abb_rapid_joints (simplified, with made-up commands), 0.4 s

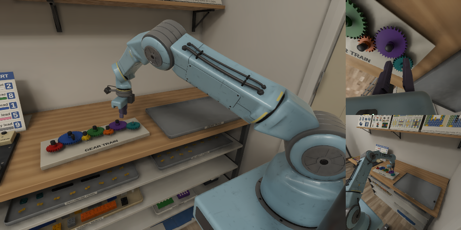R joints -36 61 -30 64 16 68 114, 683 263 92, 7 8 -99, 77 -63 0, 24. Torso joints 523. Camera -67 413 455, 79 -42 -45, -47 -88 1
MoveAbsJ [-35.9,60.6,-30.0,64.4,15.8,67.8,113.6], v10, fine, tool0;
g_MoveTo 23.9;
Set_torso [523.5];

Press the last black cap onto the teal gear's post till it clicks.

MoveAbsJ [-27.4,53.9,-27.0,77.7,15.4,61.3,97.2], v300, fine, tool0;
